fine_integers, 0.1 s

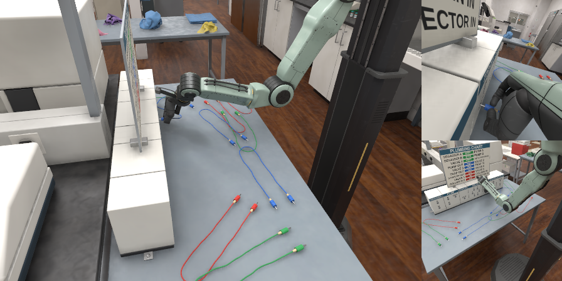R 687 -83 52, 36 -2 -93, -5 -100 0, 0, tips 22 42 128, 24 67 131, 8 54 76, -14 51 67. Base. Camera 685 953 680, -15 -80 -58, -98 18 0
68749,-8274,5240,30761,-822,5817,0,2233,4188,12849,2447,6734,13108,812,5423,7597,-1403,5150,6732,0,0,0

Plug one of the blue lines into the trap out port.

68841,-8270,5226,30772,-756,5816,0,2433,5189,12350,2596,5836,12662,813,5422,7610,-1403,5149,6791,26,0,4
